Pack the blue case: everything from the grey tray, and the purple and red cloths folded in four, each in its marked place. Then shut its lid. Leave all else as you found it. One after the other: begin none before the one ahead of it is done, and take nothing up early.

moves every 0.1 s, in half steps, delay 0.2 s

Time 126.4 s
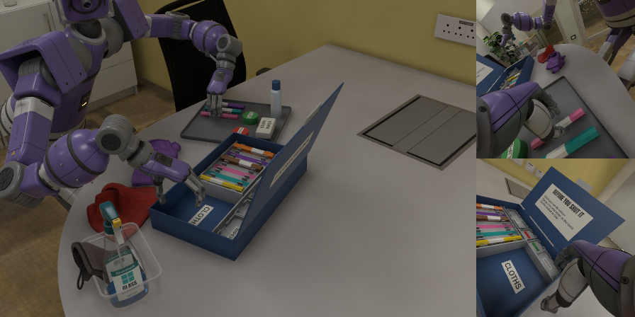C534 R458681475508600499600492495072t515503624i521590626m504591625r487591621e364670478 L470705627495600500532502595025t515473625i521434626m504433625r487433622e433653702

L500512500
L500506500
hold
hold
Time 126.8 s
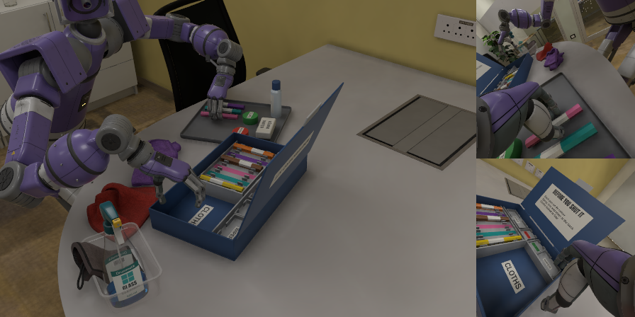C534 R457681475508600499600492495072t515503624i521590626m504591625r487591621e364670478 L470709627494600500532501595025t515473625i521434626m504433625r487433622e433655701

Lt500498500i500502500m500501500r500502500
Lt500494500i500506500m500505500r500506500
hold
Lt500494500i500506500m500505500r500506500
Li500504500m500505500r500506500
Lt500499500i500501500m500505500r500506500
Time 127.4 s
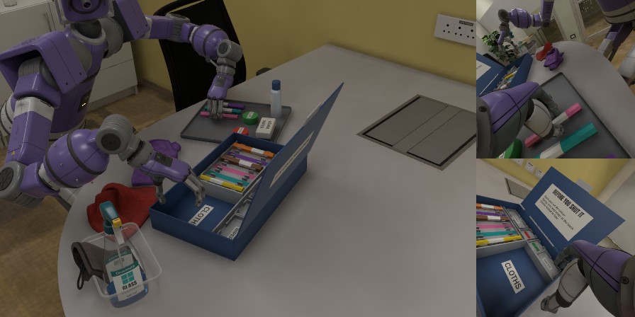C534 R457681475508600499600492495072t515503624i521590626m504591625r487591621e364670478 L470709627495600500532501595017t515469625i521438626m504437625r487437622e433655701

Li500501499m500506500r500506499
Lt501492498i500506498m500501499r500502499
Lt501484496i500509498r500502499
Lt502480493i499510497m500501498
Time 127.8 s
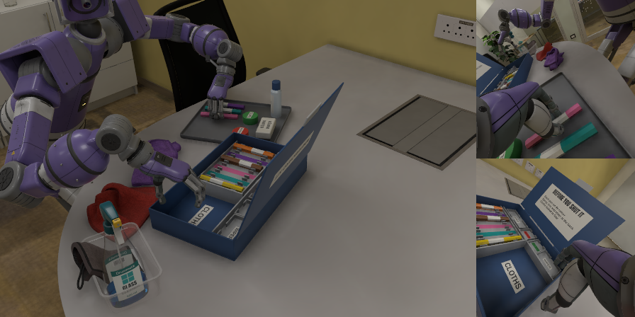C534 R457681475508600499600492495072t515503624i521590626m504591625r487591621e364670478 L470709627495600500532501595014t515470625i521439626m504442626r487443622e433655701

Lt501481494m500503498
Lt501483494i499511496
Lr501503499
hold
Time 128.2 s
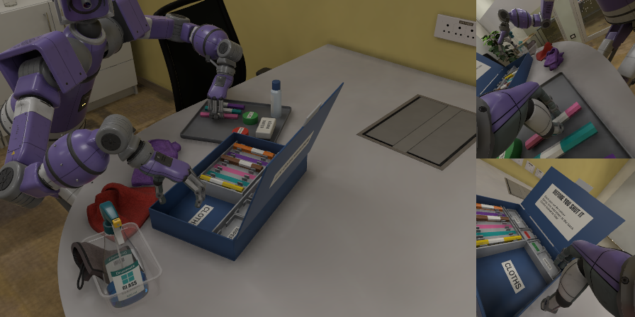C534 R457681475508600499600492495072t515503624i521590626m504591625r487591621e364670478 L470709627495600500532501595012t515467625i521440626m504441625r487443622e433655701

hold
L500482500
L502462496
L507442484
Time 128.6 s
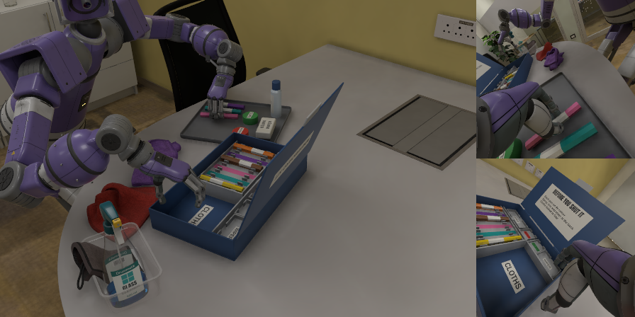C534 R457681475508600499600492495072t515503624i521590626m504591625r487591621e364670478 L470708627494600500532501595012t515467625i521440626m504441625r487443622e433655701

L515434468
L526436449
L531448437t500484495r500502499
L531460427500502500500
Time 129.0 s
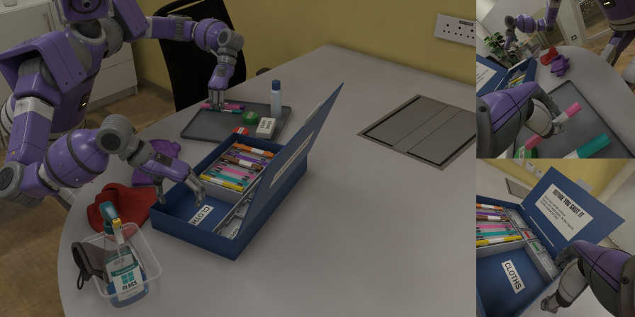C534 R457681475508600499600492495072t515503624i521590626m504591625r487591621e364670478 L473696623495600500532501595012t515467625i521440626m504441625r487443622e436655699

L526470420500504500500
L518482414500506500500
L512494413500508500500e550516424
L510500410500508500500
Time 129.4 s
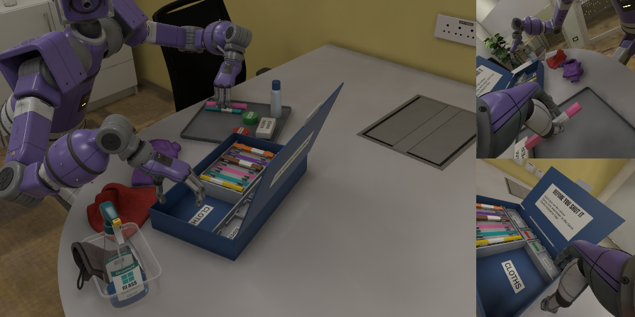C534 R458681475508600499600492495072t515503624i521590626m504591625r487591621e364669478 L479688607494600501534501594012t515467625i521440626m504441625r487443622e448662686

L510500410497508500500
L507500410497510500500
L507500410499510498500
L509498408500510500500
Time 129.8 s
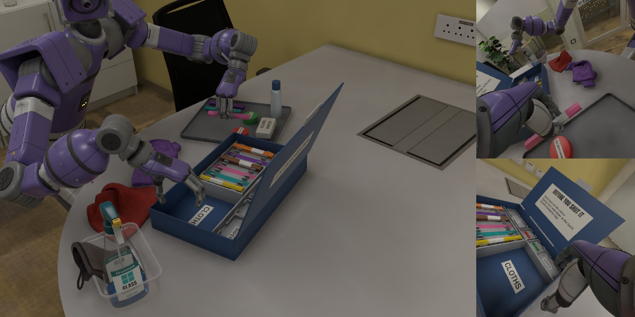C534 R458681475508600499600492495072t515503624i521590626m504591625r487591621e364670478 L481688589494600500540502592012t515467625i521440626m504441625r487443622e458665669

L509498408498510501500
L509498408497510500500t499484495
L508498411499508498500
L508500411499508498500
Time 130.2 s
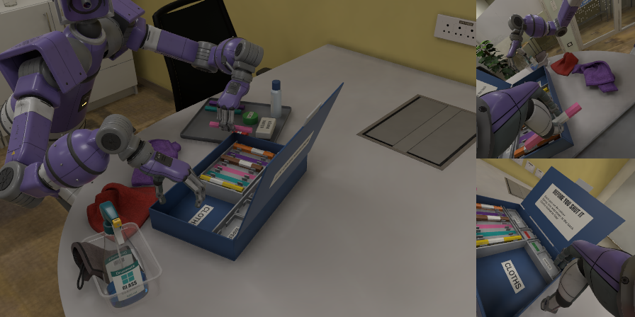C534 R458681475508600499600492495072t515503624i521590626m504591625r487591621e364669478 L483688569493600501547503588012t515467625i521440626m504441625r487443622e465665650

L508500411500510500500
L509500408498510501500
L508502411497508500500
L506520424499508498500
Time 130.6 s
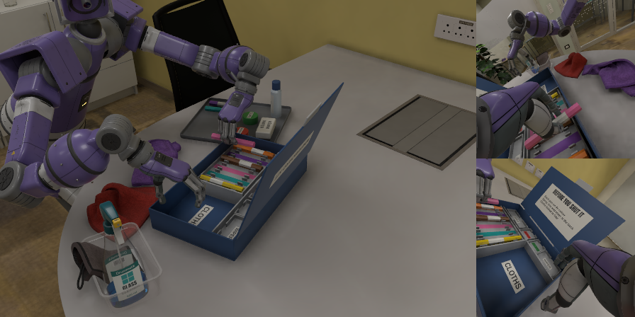C534 R457681475508600499600492495072t515503624i521590626m504591625r487591621e364670478 L485688551493600501553503585012t514467625i521440626m504441625r487443622e467662631

L505538439499506498500
L505548468
L502544490m501502499
L500528500
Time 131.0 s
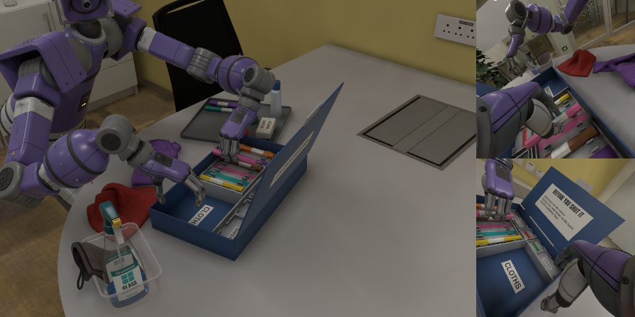C534 R457681475508600499600492495072t515503624i521590626m504591625r487591621e364670478 L486693536493600501557503582012t514467625i521440626m504441625r487443622e465657614

L500512500
hold
hold
hold
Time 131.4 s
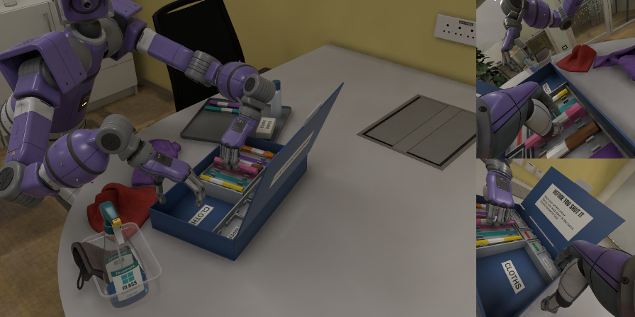C534 R457681475508600499600492495072t515503624i521590626m504591625r487591621e364670478 L486698536493600501557503582012t514467625i521440626m504441625r487443622e464659612

L501504502
L500510500
L500512500
L500512500
L500512500
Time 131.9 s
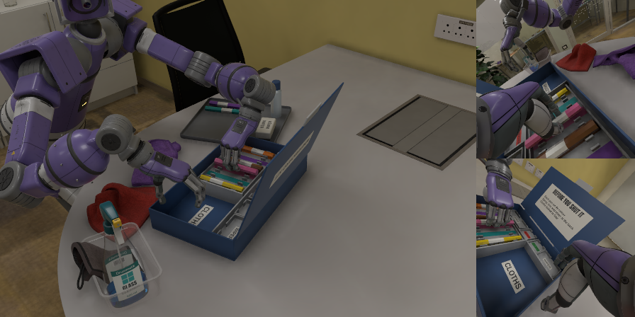C534 R457681475508600499600492495072t515503624i521590626m504591625r487591621e364670478 L486699536493600501557503582012t514467625i521440626m504441625r487443622e464660612

L500510500
L500508500
hold
hold
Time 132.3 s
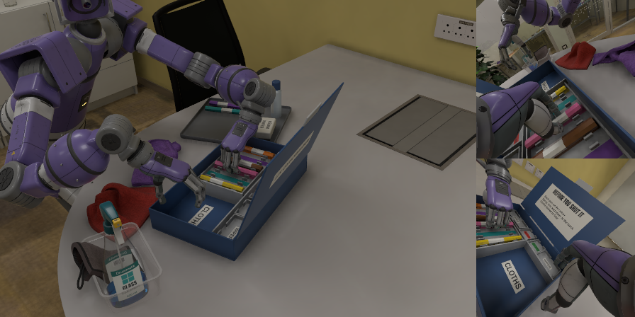C534 R457681475508600499600492495072t515503624i521590626m504591625r487591621e364670478 L486702536493600500557503582012t514467625i521440626m504441625r487443622e463660612

hold
Lt500490497i500507498m500501500r500502499
Lt500498500i500501500m500501500r500501500
Lt500501500i500499500m500499500r500499500
Lt500501500i500498500m500498500r500498500
Lt500501500i500498500m500497500r500497500
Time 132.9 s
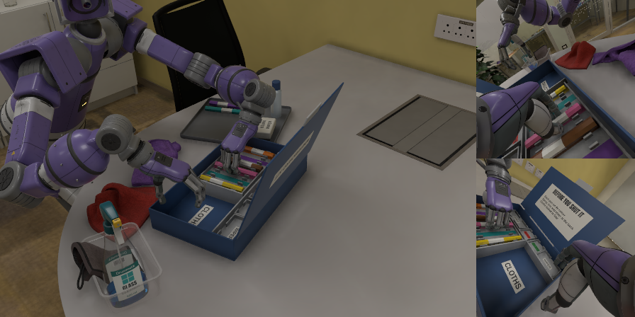C534 R457681475508600499600492495072t515503624i521590626m504591625r487591621e364670478 L486702536493600500557504582014t515469625i521439626m504440625r487443622e463661612

Lt500502500i500497500m500497500r500497500
Lt500503500r500497500
Lt500502500r500495500
Lt500500499i500499499
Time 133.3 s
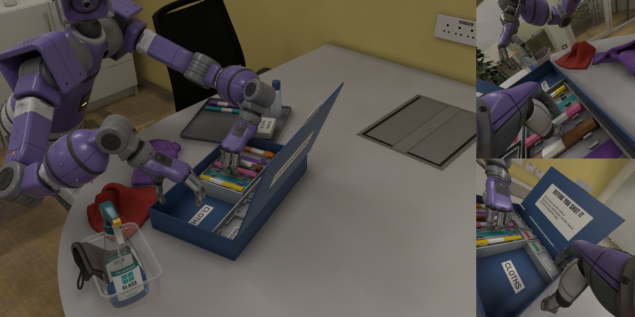C534 R457681475508600499600492495072t515503624i521590626m504591625r487591621e364670478 L486702536493600500557504582019t515470625i521437626m504437625r487439622e463661612

Li500500499r501498500
hold
Lt500499500
hold
hold
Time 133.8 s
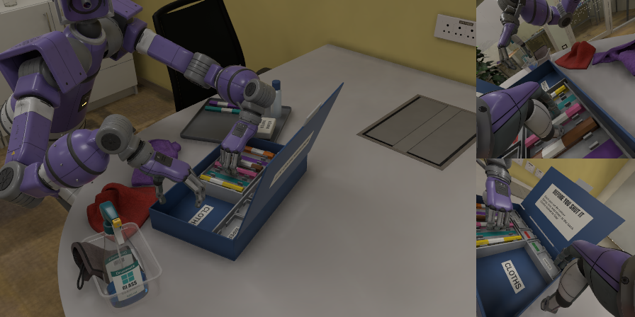C534 R457681475508600499600492495072t515503624i521590626m504591625r487591621e364670478 L486702536493600500557504582019t515471624i521436625m504437625r488436622e463661612

L500482500
L498460501e512480508
L499438511
L498432527m500499500
L494454553500496500500
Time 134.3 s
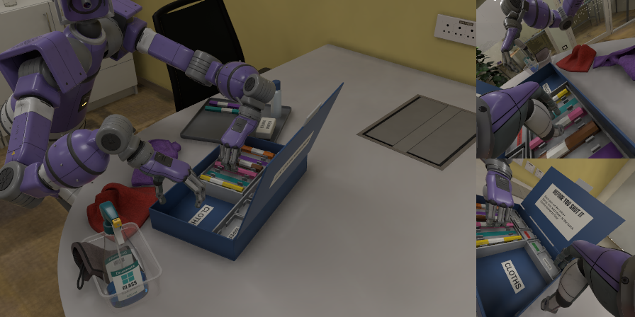C534 R457681475508600499600492495072t515503624i521590626m504591625r487591621e364670478 L486697536493600501557503582019t515470624i521436625m504437625r488436622e464659613

L490484577500494500500t500501500
L488500591501494502500
L490502593501494502500r500499500
L490504593501494502500
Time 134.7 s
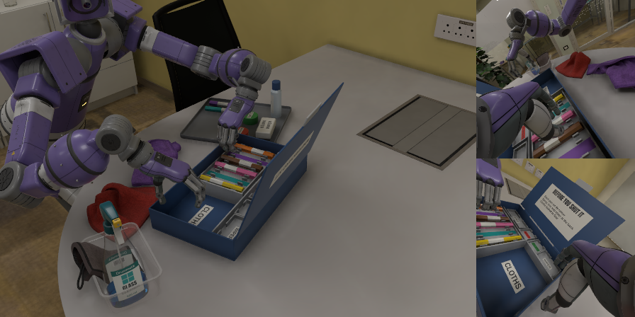C534 R458681475508600499600492495072t515503624i521590626m504591625r487591621e364670478 L485689548494600500554503584020t515470624i521436625m504436625r488436622e467660624

L488504591500494500500
L490504590500494500500
L488504591503494500500i500499500m500499500
L490504590503494500500e479500586
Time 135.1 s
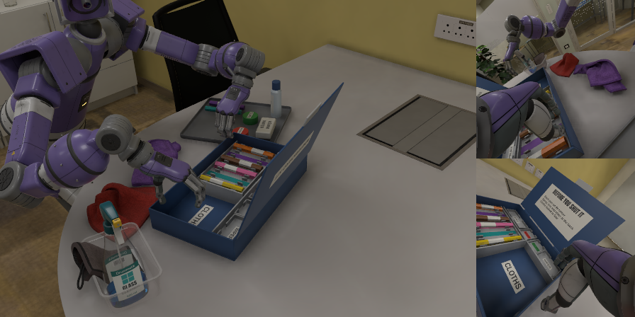C534 R458681475508600499600492495072t515503624i521590626m504591625r487591621e364670478 L482689568494600500550503586020t515471624i521436625m504436625r488435622e465665644

L490504593501494502500t500501500e474496590
L490504593501494502500
L490504590501494502500r500499500
L490504590500494500500
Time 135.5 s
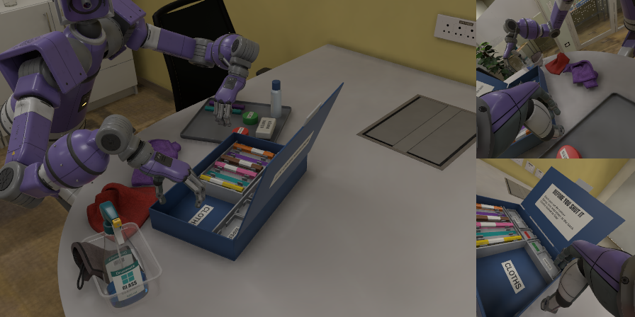C534 R457681475508600499600492495072t515503624i521590626m504591625r487591621e364670478 L480690587494600500546502589022t514471624i521435625m504435625r488435622e461666663

L488504591500494500500i500499500m500499500
L487502590503494500500
L490502590503494500500t501501500
L491504592501494502500
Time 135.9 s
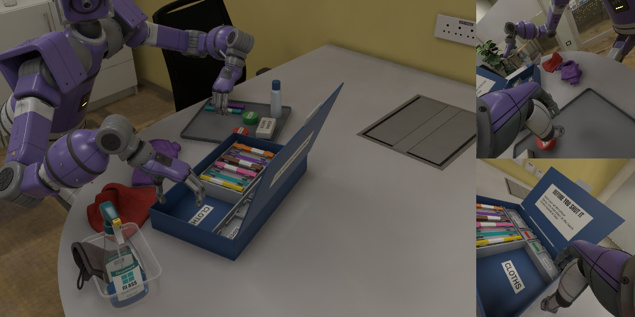C534 R457681475508600499600492495072t515503624i521590626m504591625r487591621e364670478 L477691606495600500542502591023t514472624i521434625m504434625r488434622e452664680

L490504593500494500500r500499499
L488506591500494500500
L489512586500494500500
L493540565501496502500e460452540
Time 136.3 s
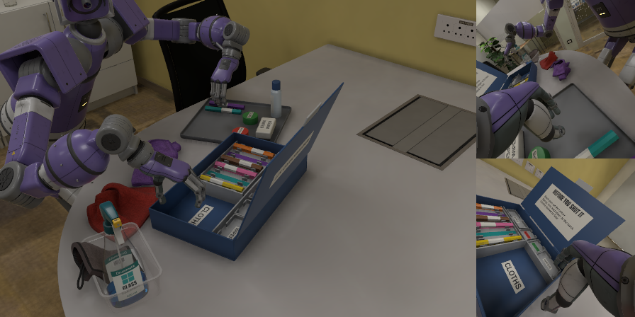C534 R458681475508600499600492495072t515503624i521590626m504591625r487591621e364670478 L475691625495600500538502593024t515473624i521434625m504434625r488433622e441656695

L496564537
L498568517
L499554506
L500536500
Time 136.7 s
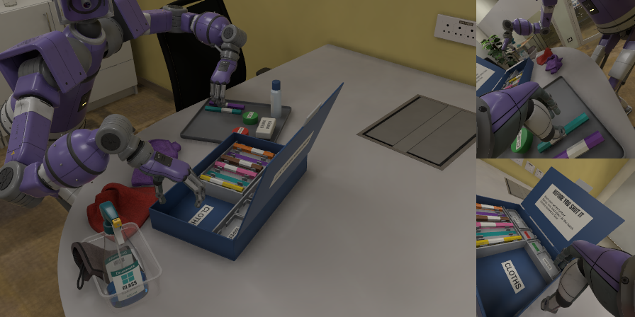C534 R457681475508600499600492495072t515503624i521590626m504591625r487591621e364669478 L474701637494600500535502594024t515473624i521434625m504434625r488433621e432647704

L500524497
L502516499
L500510500
hold
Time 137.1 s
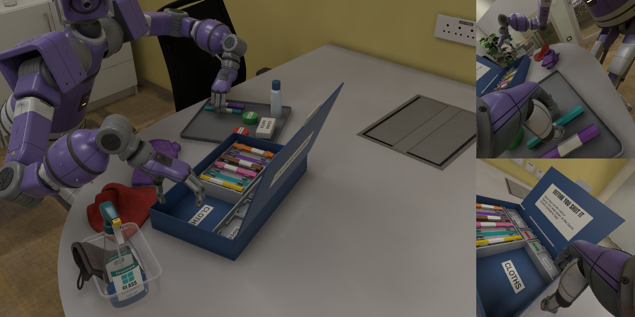C534 R457681475508600499600492495072t515503624i521590626m504591625r487591621e364670478 L474708637494600500536502593024t515473624i521434625m504434625r488433621e432651703

L500502500
hold
hold
Lt500497500i500502500m500503500r500502500
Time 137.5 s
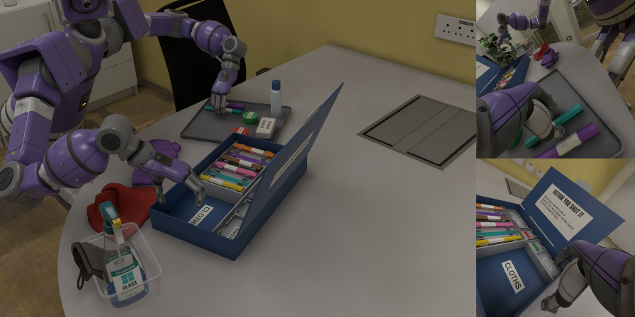C534 R457681475508600499600492495072t515503624i521590626m504591625r487591621e364670478 L474709637494600500535502593024t515473624i521434625m504434625r488433621e432651703

Lt500495500i500504500m500505500r500504500
Lt500495500i500505500m500505500
Lt500495500i500505500m500505500r500504500
Lt500495500i500505500m500505500r500504500
Lt500501500i499500500m500505500r500504500
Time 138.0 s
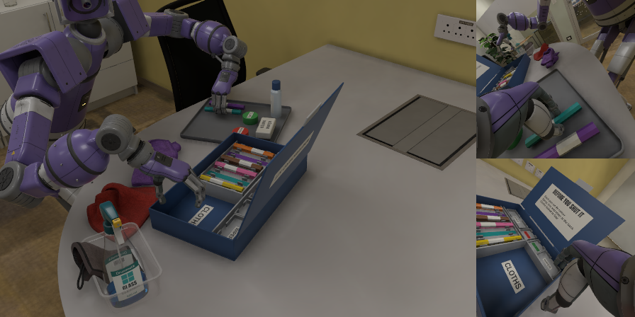C534 R457681475508600499600492495072t515503624i521590626m504591625r487591621e364670478 L474709637494600500535502593015t515469625i521438625m504439625r488436621e432651703

Lt500496498i500502499m500501499r500507500
Lt501489496i500505498m500501498
Lt501483495i500508498m500502498
Li499508497
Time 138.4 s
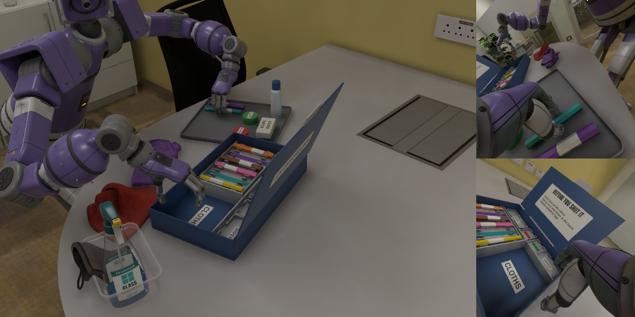C534 R457681475508600499600492495072t515503624i521590626m504591625r487591621e364670478 L474709637494600500535502593014t515469624i521439625m504441626r488442621e432651703

Lt500486496m500503499
Li499509497r500503499
hold
hold
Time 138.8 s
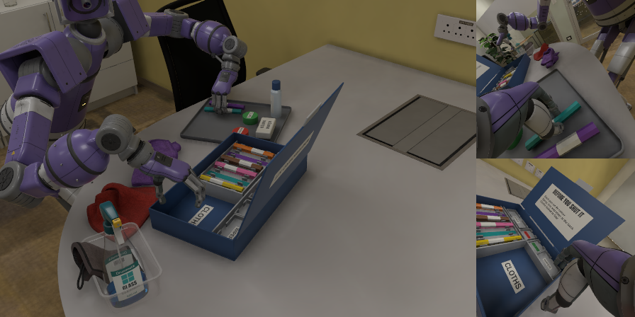C534 R457681475508600499600492495072t515503624i521590626m504591625r487591621e364670478 L474709637494600500535502593012t516467624i521439625m504440625r488443622e432651703

L498482501
L500462497
L507442487
L516432469
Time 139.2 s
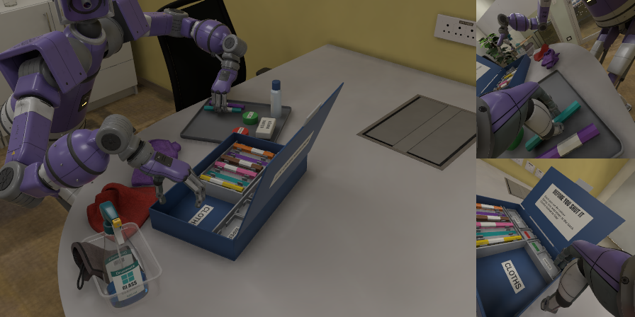C534 R458681475508600499600492495072t515503624i521590626m504591625r487591621e364670478 L474706637494600500535502594012t516467624i520439625m504441625r487444622e432651703

L524438450
L530452438
L529460428
L524468424
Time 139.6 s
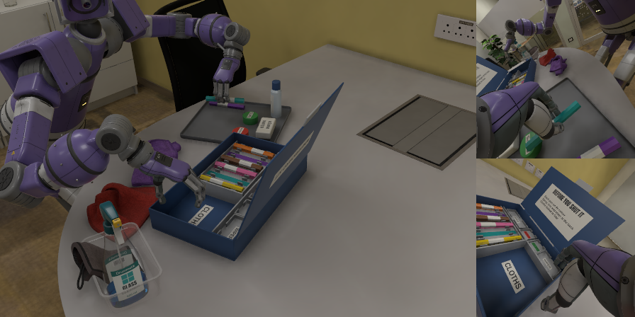C534 R457681475508600499600492495072t515503624i521590626m504591625r487591621e364669478 L477694629494600500536502593012t516467624i520439625m504441625r487444622e436652700

L515482419497504500500
L505492414497506500500
L500498410496506501500
L500500413496506501500t499487496i500509497r501503499
